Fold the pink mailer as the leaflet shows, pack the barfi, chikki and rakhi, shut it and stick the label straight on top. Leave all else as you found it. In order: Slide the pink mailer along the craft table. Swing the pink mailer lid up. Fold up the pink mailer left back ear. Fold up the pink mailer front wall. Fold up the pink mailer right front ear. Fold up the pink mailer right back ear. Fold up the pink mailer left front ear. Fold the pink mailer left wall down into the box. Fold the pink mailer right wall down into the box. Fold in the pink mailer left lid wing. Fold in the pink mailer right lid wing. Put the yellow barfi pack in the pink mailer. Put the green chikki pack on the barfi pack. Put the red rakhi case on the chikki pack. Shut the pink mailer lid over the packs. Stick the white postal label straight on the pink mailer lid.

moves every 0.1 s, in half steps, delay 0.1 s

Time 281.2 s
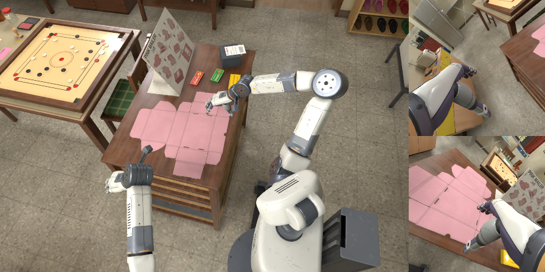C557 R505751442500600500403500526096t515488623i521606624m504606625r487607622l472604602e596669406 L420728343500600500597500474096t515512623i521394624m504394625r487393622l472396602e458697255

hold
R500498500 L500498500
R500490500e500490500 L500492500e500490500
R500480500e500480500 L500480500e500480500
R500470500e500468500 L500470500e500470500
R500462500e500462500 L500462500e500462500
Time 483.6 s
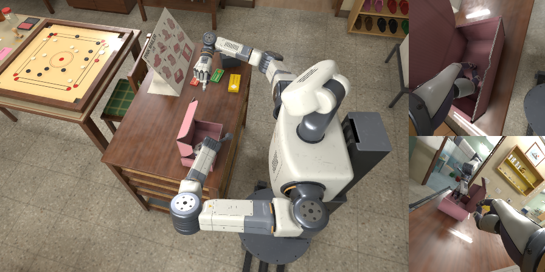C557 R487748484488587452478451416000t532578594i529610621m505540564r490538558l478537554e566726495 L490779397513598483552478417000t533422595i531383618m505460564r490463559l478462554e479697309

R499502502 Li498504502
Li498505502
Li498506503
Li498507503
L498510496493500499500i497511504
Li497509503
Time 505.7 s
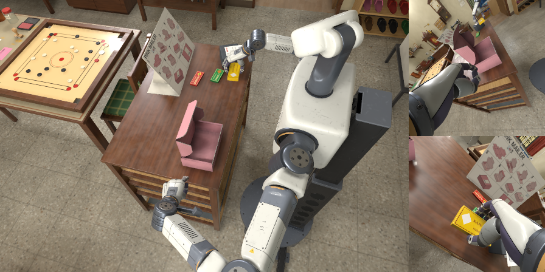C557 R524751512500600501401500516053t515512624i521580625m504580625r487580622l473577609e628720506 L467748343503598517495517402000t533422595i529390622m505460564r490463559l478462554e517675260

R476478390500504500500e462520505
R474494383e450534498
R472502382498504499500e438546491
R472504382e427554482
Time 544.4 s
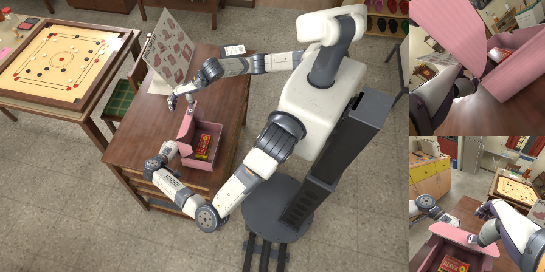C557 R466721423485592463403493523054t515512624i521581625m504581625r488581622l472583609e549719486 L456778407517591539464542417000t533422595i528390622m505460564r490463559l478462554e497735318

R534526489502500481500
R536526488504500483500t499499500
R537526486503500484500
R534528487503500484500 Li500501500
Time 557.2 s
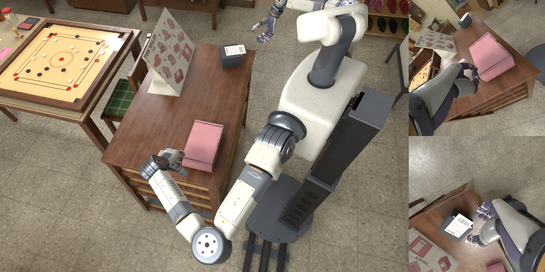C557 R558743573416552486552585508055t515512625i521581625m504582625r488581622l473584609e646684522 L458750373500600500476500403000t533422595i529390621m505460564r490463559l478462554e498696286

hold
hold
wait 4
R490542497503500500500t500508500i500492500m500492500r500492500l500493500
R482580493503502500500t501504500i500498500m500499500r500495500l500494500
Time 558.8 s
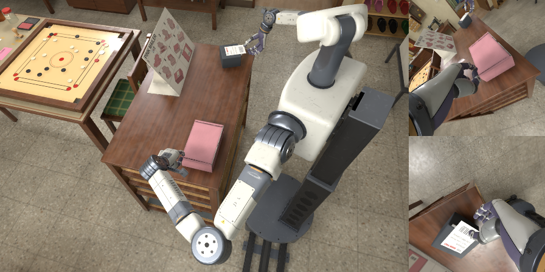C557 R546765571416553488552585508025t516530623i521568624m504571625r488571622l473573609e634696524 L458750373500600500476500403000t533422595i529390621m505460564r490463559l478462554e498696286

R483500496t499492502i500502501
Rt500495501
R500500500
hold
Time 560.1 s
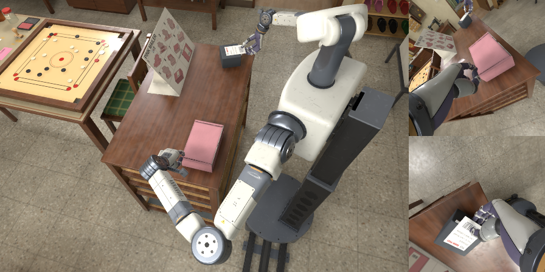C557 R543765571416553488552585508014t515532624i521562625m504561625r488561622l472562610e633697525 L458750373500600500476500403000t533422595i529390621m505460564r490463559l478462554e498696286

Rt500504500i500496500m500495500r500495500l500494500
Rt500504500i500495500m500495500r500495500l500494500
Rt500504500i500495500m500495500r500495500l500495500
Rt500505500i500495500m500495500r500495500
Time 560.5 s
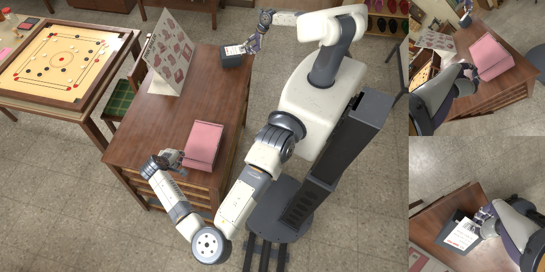C557 R543765571416553488552585508004t515537624i521557625m504555625r488555622l472555610e633697525 L458750373500600500476500403000t533422595i529390621m505460564r490463559l478462554e498696286

Rt500505500i500495500
Rt500503499i500499499m500499499r500496500l501497500
Rt500507497i500498498m500498498
Rt501511496i500496498m500497498
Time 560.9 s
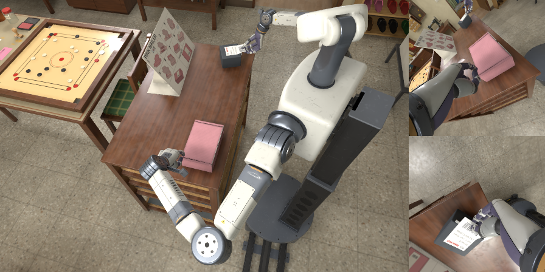C557 R543765571416553488552585508000t515539625i521553625m504553626r488550622l472552610e633697525 L458750373500600500476500403000t533422595i529390621m505460564r490463559l478462554e498696286

Rt501511496
Ri499495498m501496498
Ri499494498r500499500
hold
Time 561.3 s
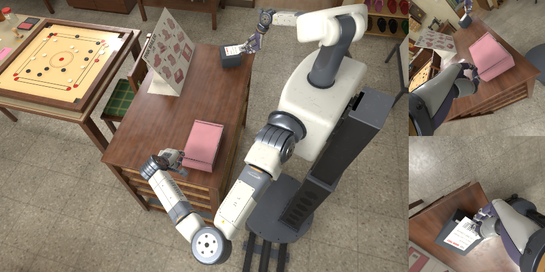C557 R543765571416553488552585508000t515540624i521553625m504553625r488549622l473550610e633697525 L458750373500600500476500403000t533422595i529390621m505460564r490463559l478462554e498696286

Ri500495498
hold
hold
R512484502
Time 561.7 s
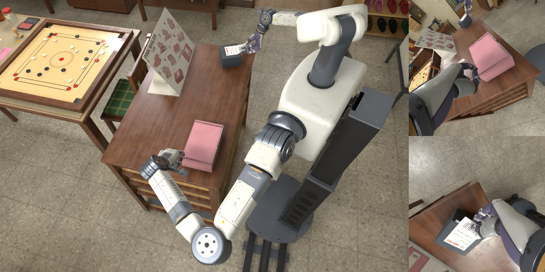C557 R543765571416553488552585508000t515540624i521553625m505553625r488548622l473550610e633697525 L458750373500600500476500403000t533422595i529390621m505460564r490463559l478462554e498696286

R520468504
R527452504501500496500
R523438503501500496500
R512428502501500493500
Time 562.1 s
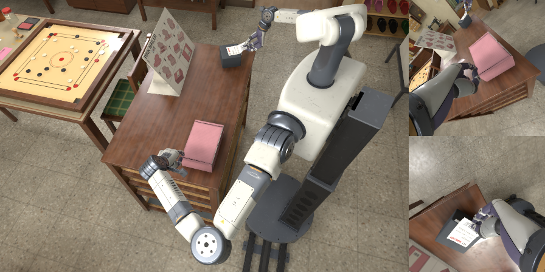C557 R546760571417554488553584508000t515541624i521552625m505552625r488548622l473550610e636694524 L458750373500600500476500403000t533422595i529390621m505460564r490463559l478462554e498696286

R504422498502500491500
R496406492500500490500
R492398478500502490500
R480422445501504493500
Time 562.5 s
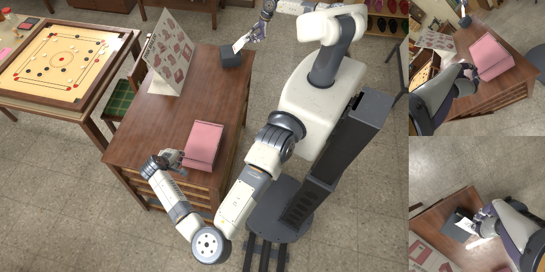C557 R547744571420559489558581509000t515541624i521552625m505552625r488548622l473550610e638689525 L458750373500600500476500403000t533422595i529390621m505460564r490463559l478462554e498696286

R468456412501506496500
R458486391500506497500
R454498385500508500500
R456506386500508500500
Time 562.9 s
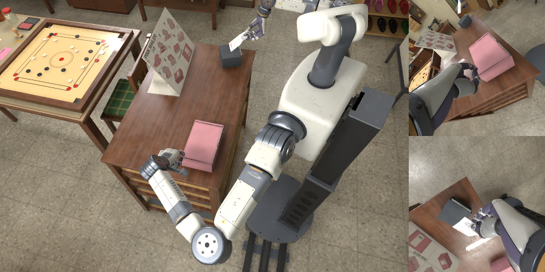C557 R541733553422562493562578507000t515541624i521552625m505552625r488548622l473550610e639686525 L458750373500600500476500403000t533422595i529390621m505460564r490463559l478462554e498696286

R457506388499508502500
R456506386497508500500
R457504385498508499500
R456504384500508500500e450522511
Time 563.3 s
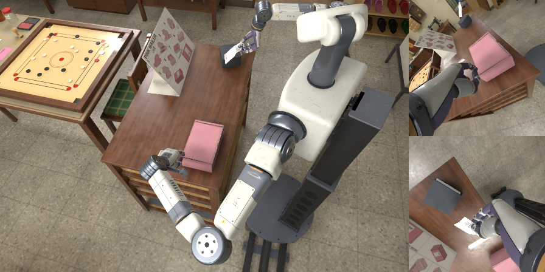C557 R533734533421562497562579503000t515541624i521552625m505552625r488548622l473550610e636689526 L458750373500600500476500403000t533422595i529390621m505460564r490463559l478462554e498696286

R456504386500508500500
R457504388499508502500
R457504388499508502500
R457504388500508500500
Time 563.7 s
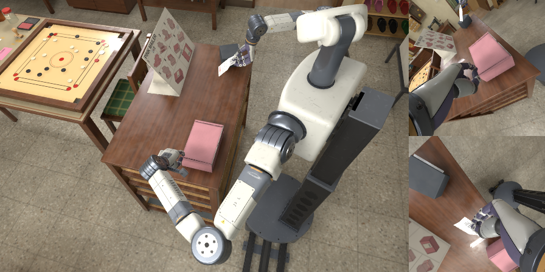C557 R524735508421561502561579499000t515541624i521552625m505552625r488548622l473550610e619696527 L458750373500600500476500403000t533422595i529390621m505460564r490463559l478462554e498696286

R456504386498508499500
R456504384498508499500
R456504384500508500500
R457504385500508500500
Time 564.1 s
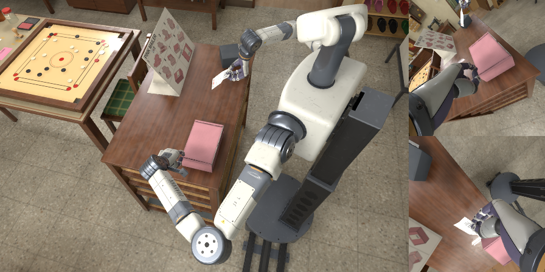C557 R515736485422562506562578496000t515541624i521552625m505552625r488548622l473550610e597705524 L458750373500600500476500403000t533422595i529390621m505460564r490463559l478462554e498696286

R457504388500508500500
R457504388500508500500e383520451
R456502386499508502500e381496447
R457502385499508502500e382476445
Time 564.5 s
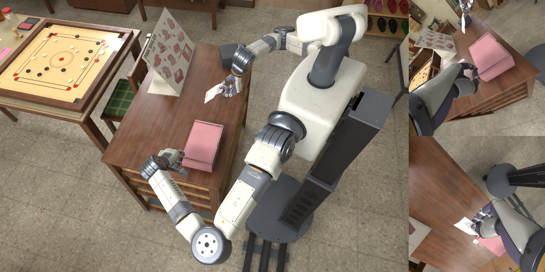C557 R508736465422562511561579493000t515541624i521552625m505552625r488548622l473550610e579709517 L458750373500600500476500403000t533422595i529390621m505460564r490463559l478462554e498696286

R457504385500508500500e384466439
R459504386500508500500e389454433
R457504388500508500500e394444424
R457504388498508499500e406458413
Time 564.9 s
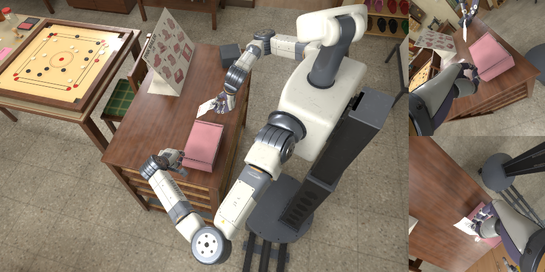C557 R499737442423561515560579489000t515541624i521552625m505552625r488548622l473550610e555703504 L458750373500600500476500403000t533422595i529390621m505460564r490463559l478462554e498696286

R457506388498508499500e419478403
R465514394497506500500e437492407
R476526406499506502500e453502415
R495542437
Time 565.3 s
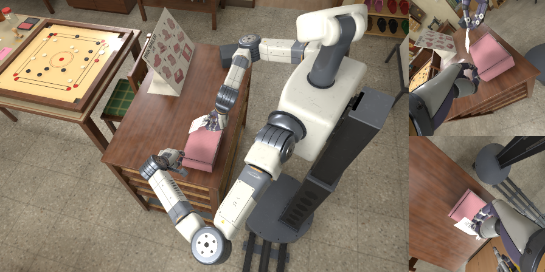C557 R490739418424562520560579485000t515541624i521552625m505552625r488548622l473550610e536697482 L458750373500600500476500403000t533422595i529390621m505460564r490463559l478462554e498696286

R511552465
R513550487
R507540498
R506534499e513534497
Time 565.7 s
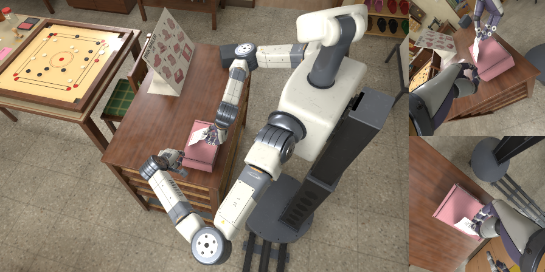C557 R492749411424561521559579484000t515541624i521552625m505552625r488548622l473550610e536702478 L458750373500600500476500403000t533422595i529390621m505460564r490463559l478462554e498696286

R511532499e518546497
R515532497e517542495
R515532497e513530497
R513532497e515534494
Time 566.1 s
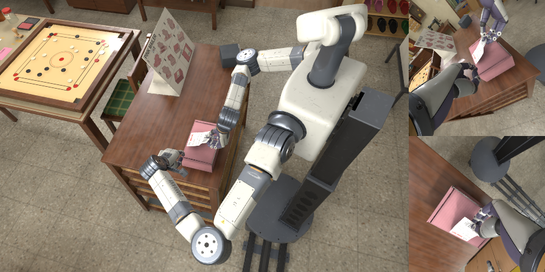C557 R494755411424561521559579484000t515541624i521552625m505552625r488548622l473550610e539709477 L458750373500600500476500403000t533422595i529390621m505460564r490463559l478462554e498696286

R510530498t502509497e519542492
R507520498e515532494
hold
hold
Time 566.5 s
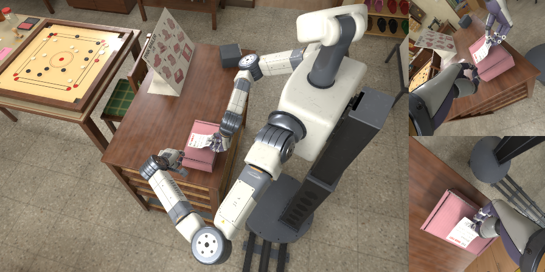C557 R495760410424562521560579484000t516541624i521553625m505552625r488548622l473550610e542715476 L458750373500600500476500403000t533422595i529390621m505460564r490463559l478462554e498696286

hold
L512508536e489526517
L525516574e478558539
L531518601500502500500e472580557
